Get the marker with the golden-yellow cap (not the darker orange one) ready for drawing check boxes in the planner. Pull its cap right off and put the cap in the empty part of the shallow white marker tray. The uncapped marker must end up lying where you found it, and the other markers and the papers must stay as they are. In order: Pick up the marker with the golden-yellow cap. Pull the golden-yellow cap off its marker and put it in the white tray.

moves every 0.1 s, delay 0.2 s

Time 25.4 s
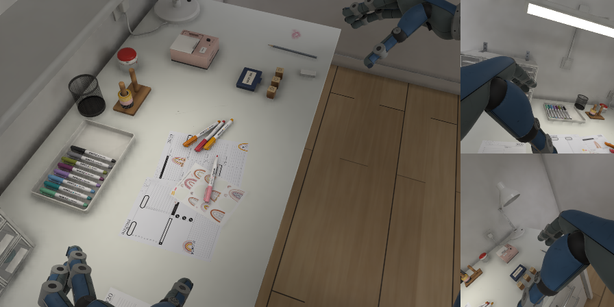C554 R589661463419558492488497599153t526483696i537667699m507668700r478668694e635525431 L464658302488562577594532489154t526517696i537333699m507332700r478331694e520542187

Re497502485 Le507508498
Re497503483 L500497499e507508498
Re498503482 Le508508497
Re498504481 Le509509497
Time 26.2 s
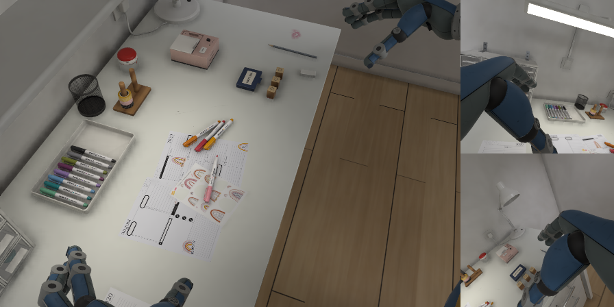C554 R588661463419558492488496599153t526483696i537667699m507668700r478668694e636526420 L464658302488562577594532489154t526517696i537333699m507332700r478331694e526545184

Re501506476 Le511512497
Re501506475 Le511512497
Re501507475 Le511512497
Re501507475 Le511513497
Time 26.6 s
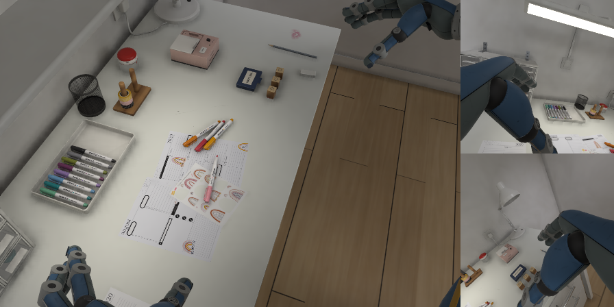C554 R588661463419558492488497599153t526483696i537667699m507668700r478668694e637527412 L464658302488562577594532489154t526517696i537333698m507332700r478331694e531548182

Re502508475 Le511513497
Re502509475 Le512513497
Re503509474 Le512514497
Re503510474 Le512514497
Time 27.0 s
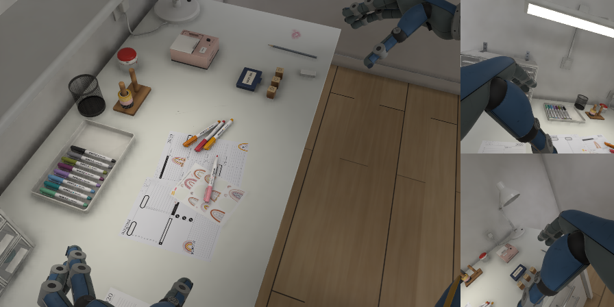C554 R588661463419558492488497599153t526483696i537667699m507668700r478668694e638528404 L464658302488562577594532489154t526517696i537333698m507332700r478331694e535551180

Re504511474 Le512515497
Re504512474 Le512515497
Re504512474 Le512515497
Re504513474 Le512515498
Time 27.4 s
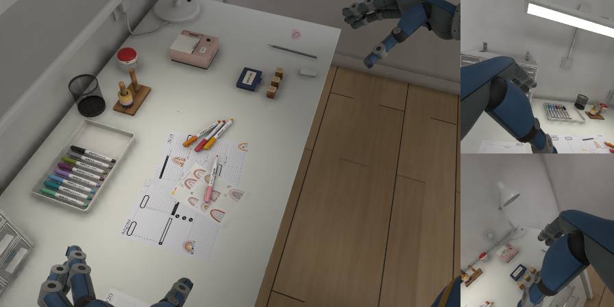C554 R588661463419558492488497599153t526483696i537667699m507668700r478668694e641531396 L464658302488562577594532489154t526517696i537333698m507332700r478331694e540554178

Re504513474 Le512516498
Re505514474 Le512516498
Re505515474 L501499499e512517498
Re505516474 Le512517498
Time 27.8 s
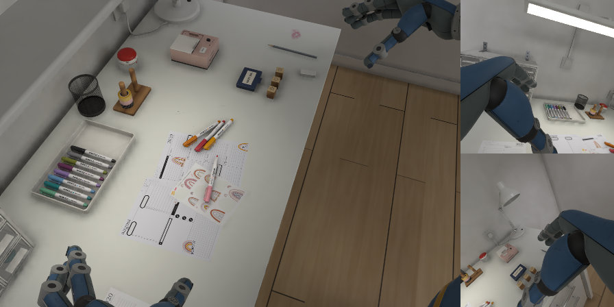C554 R588661463419558492488497599153t526483696i537667699m507668700r478668694e643534387 L464658302489562577594532488154t526517696i537333698m507332700r478331694e545558177

Re505517474 Le512518498
R501498499e506518474 Le512518498
Re506518476 L501499498e512518498
Re505517479 Le510517498
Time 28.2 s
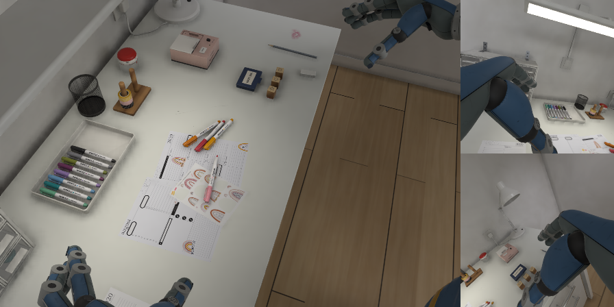C554 R588661463419558492488497599153t526483696i537667699m507668700r478668694e646539378 L464658302489562577594531489154t526517696i537333698m507332700r478331694e550562175

Re503515482 Le507515499
Re502513485 Le505513500
Re501512488 Le504512500
Re501511490 L500499499e503511501
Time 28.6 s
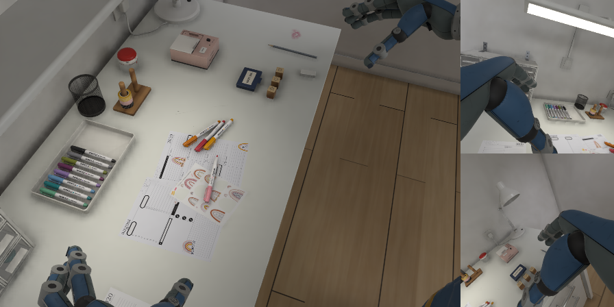C554 R588661463419558492488497599153t526483696i537667699m507668700r478668694e649544372 L464658302489562577594532488154t526517696i537333698m507332700r478331694e554567174

Le502510501
L501500499
Re499507496 Le500507501
R500499499
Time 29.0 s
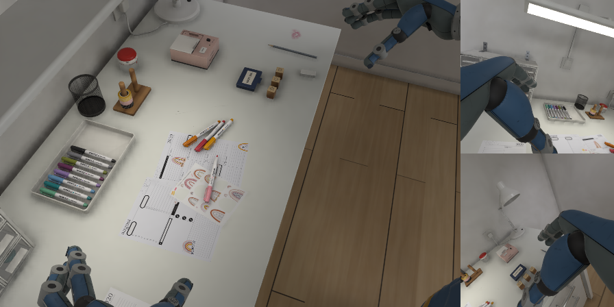C554 R588661463419558492488497599153t526483696i537667699m507668700r478668694e650546368 L464658302489562577594532488154t526517696i537333698m507332700r478331694e556569174

hold
hold
hold
hold
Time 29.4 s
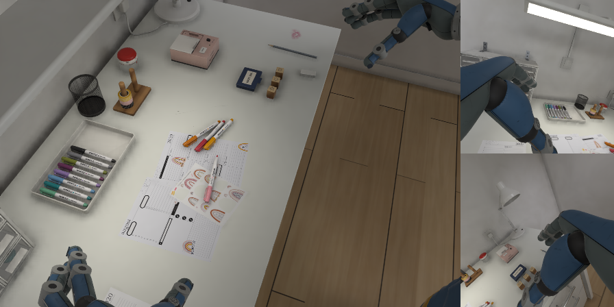C554 R588661463419558492488496599153t526483696i537667699m507668700r478668694e651547367 L464658302488562577594532489154t526517696i537333698m507332700r478331694e557570174

Ri499500500m500497500
Ri496500500m500469498r500484502
Ri493500499m501431477r500434490
Ri492500499m503416440r502407454
Ri494501499m503441434r504423417
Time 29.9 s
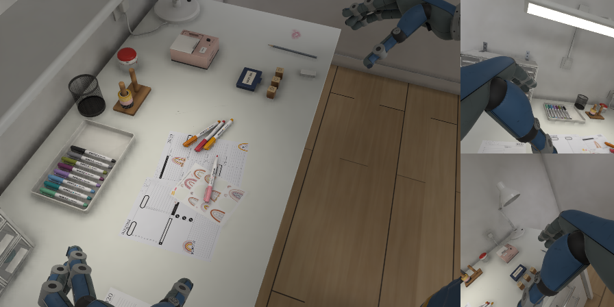C554 R588661463419558492488496599139t526483696i533666698m507629694r478640695e651547367 L464658302488562577594532489154t526517696i537333698m507332700r478331694e557570174

Rm503476454r504466428
R501498499i499500500m501494483
Rm500498490r500500490
Rm500500493
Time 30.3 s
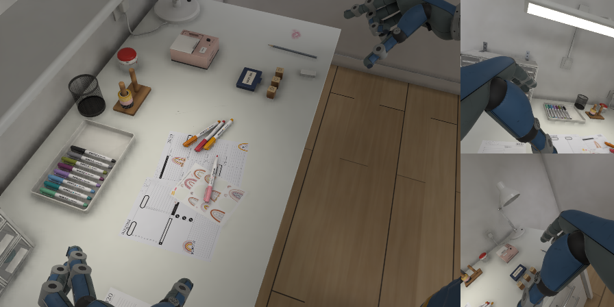C554 R588661463419558492488496599111t527482696i527668697m511571627r482564609e651547367 L464658302488562577594532489154t526517696i537333698m507332700r478331694e557570174

Rm500500495 Li499500500m500503500
Li496500500m500531498r500517502
Li493500499m501569477r500566490
Li492500499m503584440r502593454
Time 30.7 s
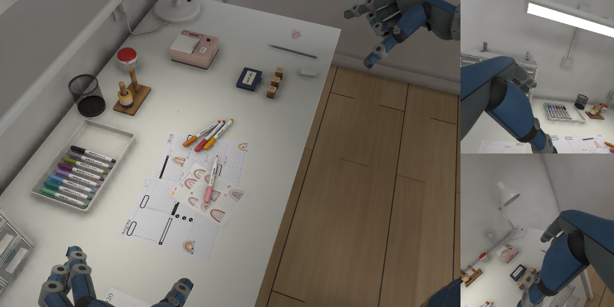C554 R588661463419558492488496599110t527482696i527667697m511570620r481564607e651547367 L464658302488562577594532489154t526517696i536333698m507342700r478336694e557570174

Li494500499m503559434r504577417
Li497500500m503524454r504534428
Lm501506483
Lm500502490r500499490
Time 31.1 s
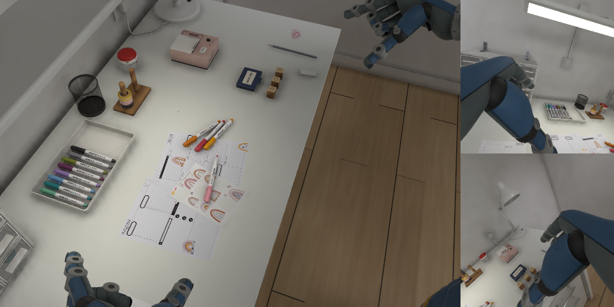C554 R588661463419558492488496599110t527482696i527667697m511570620r481564607e651547367 L464658302488562577594532489111t526518696i527333697m510429630r481436617e557569174

Rt500501500i500499500 Lt500499500m500500493
R496500497501499499500t500509502i500491503e484504498 L502499504500501501500t500491502i499508502m500500495
R488503496502497496500t500514502i500487502e463509495 L505501512499501502500t500486502i499511502
R475509493504494493500t500514501i499483501e436516490 L509505525497503504500t500486501i500510501
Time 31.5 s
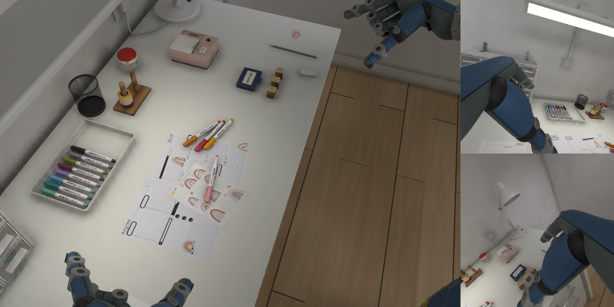C554 R588661463419558492488496599107t526484697i527665698m511570620r481564607e650547367 L464658302488562577594532488107t526516697i527336698m511430620r481435607e557570174

R461515491505492489500i499489500e412525484 L512508538496504506500t500492500i500512500
R450520489507489486500i500489500e408531479 L515511549495505508500i500512500
R443523486508488484500i500488500e417532476 L518513557494505510500i500512500
R439524485508487483500t500503498i500489500e431531475 L520514560494506510500t500497498i500512500
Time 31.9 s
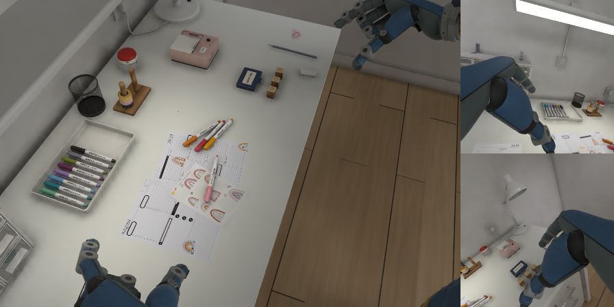C554 R579666461426567490480493598082t527500700i526646700m511570620r481564607e628553362 L467661313488565575592536483083t527500700i526353700m511430620r481435607e555568185

R439525484509487483500t500511500i500489500e441530474 L522513563494506511500t500490500i500512500
R438525484509486483500t500513500i500488500e447531474 L522514563494506510500t500488500i500512500
R438525484509486483500t500512500i500489498e450532474 L522514563493506511500t500488500i500512500
R437526484509486483500t500511500i502488490e457530476 L521515563493506511500t500489500i500512500
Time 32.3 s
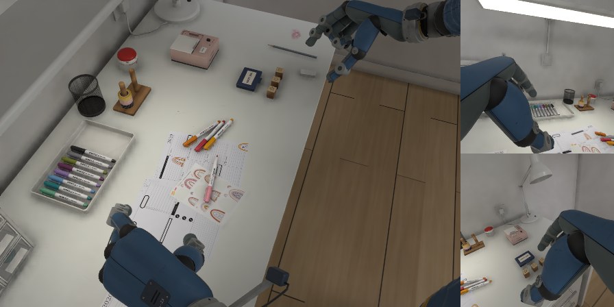C554 R560675456442580486464490593065t527509698i526630700m511570620r481564607e609562354 L472666332485569571586545475067t527492698i526369700m511430620r481435607e555566207

R437526484509487483500t500511500i503488482e474518486 L521514563494507511500t500489500i500512500
R438526484510487483500t500511500i503489482e488509496 L521514563494507511500t500489500i501512500
R439525484510487484500t500510495i502490490e493506503 L521514563494507510500t500490500i501512500
R441525484510487484500t502510489i502490497e491508507 L522513563494506511500t500490500i501512500
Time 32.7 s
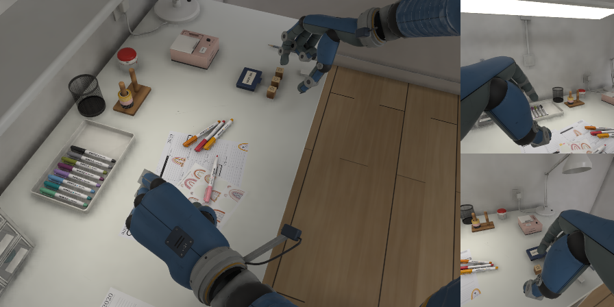C554 R542686451461591486448491585042t527523698i530612682m511570620r481564607e600568348 L478671352483572567578551465046t527479698i527384700m511430620r481435607e558567230

R445525485510487485500t502511482i501494499e487512509 L522513563494506511500t500489500i501510500
R448527486509488486500t502510483i501494500e478520506 L522514563494506511500t500488500i500505500e511523560
R452530487509488487500t500510489i500496500e472527505 L521514562494506511500t500487500i500503500e500527547
R454532488508489488500t500508496e471529507 L520513559494506510500t500488500e490530535
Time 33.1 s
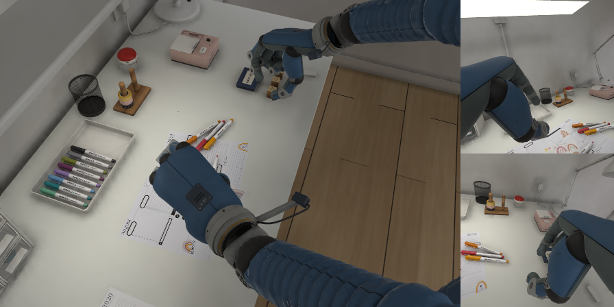C554 R525695447480598490435494576023t529538680i532603679m511570620r481564607e597570350 L484676372479575562569556455026t527465698i528396700m511430620r481435607e563571250

R457534488508489488500t500507499e468533504 L518511554495505510500t500495499i501508499m500500499r500500498e484530527
R464529491507491490500t500506500e469533501 L515508544496504508500t500498500i500501500m500499500r500501500e482528519
R473522493506493492500t500503499i500498499e475529501 L511505533498503506500t500496499i500504499r500500499e481525512
R483513495505495496500t501504499i501495498m500500497r500501497 L507502520499502504500t501489498i501508498m500500496r500499496e482520506
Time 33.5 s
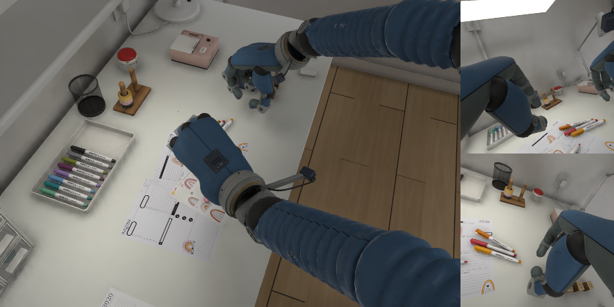C554 R512707443496600496426500567012t529547676i532601679m511570620r481564607e588580349 L489681390475578558560559447014t527455698i529401700m511430619r481435606e562578260

R491505497t500499500i500498500m500501500r500500499 Lt500499500i499500500m500501500r500499500e485515502
Rt501502500i501496499m500500498r500500498 Lt499502501i499494501m500500501r500500502
Rt500501501i500502501m500500502r500500501 Lr500501503
Rr500500501 L501498499m500500501
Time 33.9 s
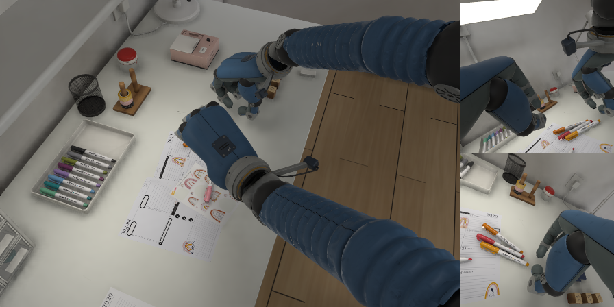C554 R508711442501600500423500564009t530549676i532597678m511570618r481564605e585583348 L490682396473578557558560445009t527451697i529401699m511430619r481435606e559581261

Li500499500
hold
hold
R501497499
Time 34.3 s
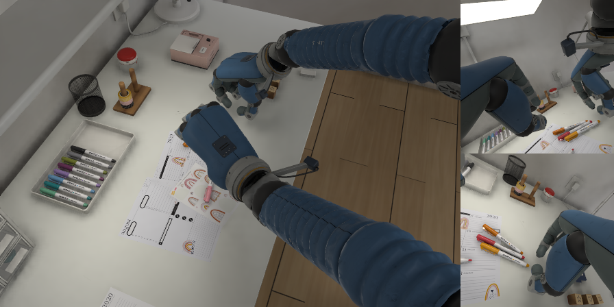C554 R508711443500600500423500564008t530550676i532599679m511570620r481564606e585583349 L490682396473577558557561445013t526453698i529398700m511430620r481436607e559582261

R502496499 L501496497
R502496498
R502496498
hold
hold
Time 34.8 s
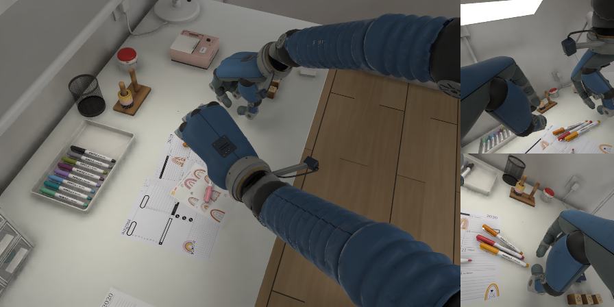C554 R508710442500600500423499564008t530550676i532599679m511570620r481564606e585582349 L490682396473577558557561445013t526453698i529398700m511430620r481436607e559581260

L500498499
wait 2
R499503498
R496509496
R494516494
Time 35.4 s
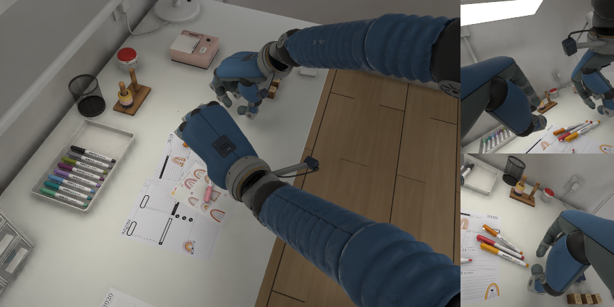C554 R508710442500600500423499564008t530550676i532599679m511570620r481564606e585582349 L490682396474577558557561445013t526453698i529398700m511430620r481436607e559581260

R493519494
R494519494
R497518496500500500500
R499516497e493511514
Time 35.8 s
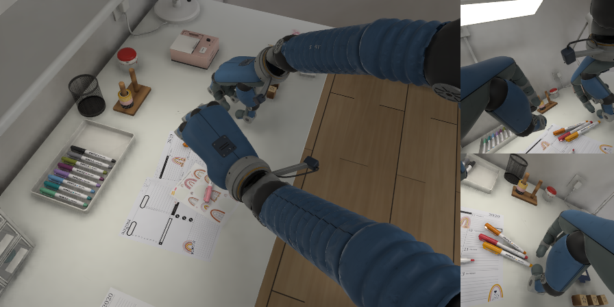C554 R506715441500600500423500564008t530550676i532599679m511570620r481564606e583585350 L490682396473577558558561445013t526453698i529398700m511430620r481436607e559581260

R501514498
R501510498
hold
hold
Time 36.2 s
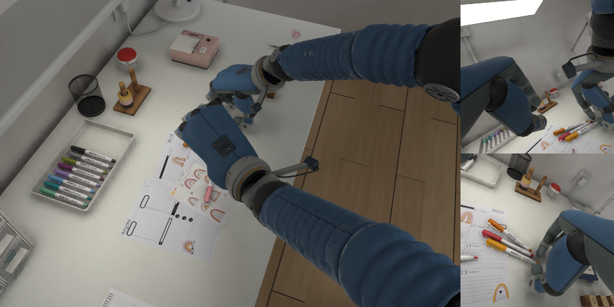C554 R505721440500600500423500564008t530550676i532599679m511570620r481564606e583586353 L490682396473577558557561445013t526453698i529398700m511430620r481436607e559581260

hold
Ri499501500
hold
hold
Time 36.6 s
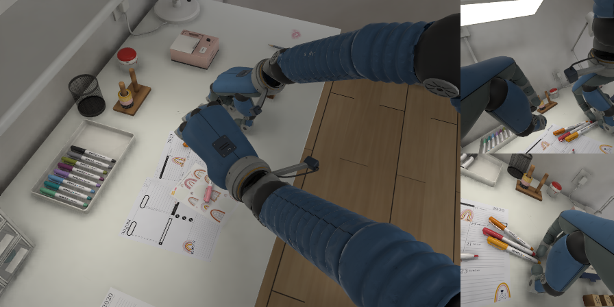C554 R505722441500600500423500564008t530550676i532599678m511570620r481564606e583586354 L490682396474577558558561445013t526453698i529398700m511430620r481436607e559581260

R501500499
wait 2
Rt500502500i500499501
Rt500505500i501496501
hold
Rt499504500i500495500
Rt500503500i500495500
Ri500495500
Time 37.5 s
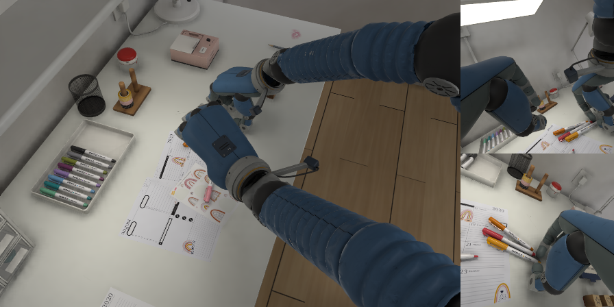C554 R505722441500600500423500564002t530555676i533596679m511570620r481564606e583586354 L490682396474577558557561445013t526453698i529398700m511430620r481436607e559581260

Rt500503499i500495500
Rt500504499i501495500
Rt500504500i501495501
Rt500503500i501496500
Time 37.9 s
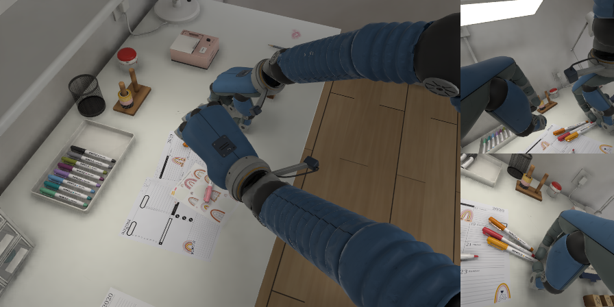C554 R505722441500600500423500564000t530558676i533590678m511570620r481564606e583586354 L490682396474577558557561445013t526453698i529398700m511430620r481436607e559581260

Rt500499500i499500500
Rt500501498i500498498m500500497r500500498
Rm500500495r500500496
Rt500503499i500497499m500499495r500500495
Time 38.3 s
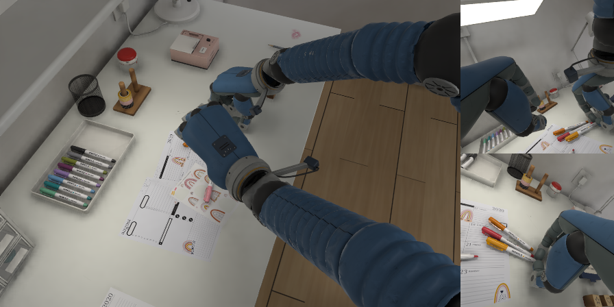C554 R505722441500600500423500564000t529560676i533587678m511570620r481564606e583586354 L490682396474577558557561445013t526453698i529398700m511430620r481436607e559581260

R501499498t500504499m500500495r500500495
Ri501497499m500500495r500501496
Rt501505498i501496498m500500495r500501496
Ri501495498m500500495r500501496
